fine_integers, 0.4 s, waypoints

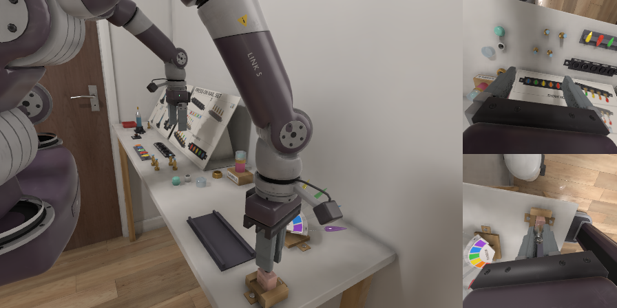R 419 -307 924, 0 0 -100, -94 -34 0, 17. L 472 306 1016, 0 0 -100, 0 100 0, 94. Base. Camera 178 -574 1231, 48 81 -33, 86 -50 4
41852,-30692,92411,25672,-18053,-55,1681,47218,30608,101636,-1,-31397,5,9400,0,0,0

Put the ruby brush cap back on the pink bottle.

41859,-30659,91830,21862,-22499,-57,1181,47207,30618,101635,0,-31409,1,9400,0,-3,2
